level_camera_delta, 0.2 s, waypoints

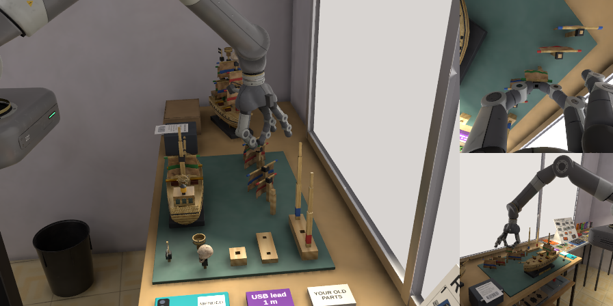R 61 526 1176, 5 100 5, 75 -7 66, 9, tips 0 -17 175, 30 95 176, 0 14 178, -30 97 175. Base. Camera 668, -1 43 90, 100 3 0

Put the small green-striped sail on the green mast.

R469465478500511500491t500510496i500500500m500484493r500497501 B500500500
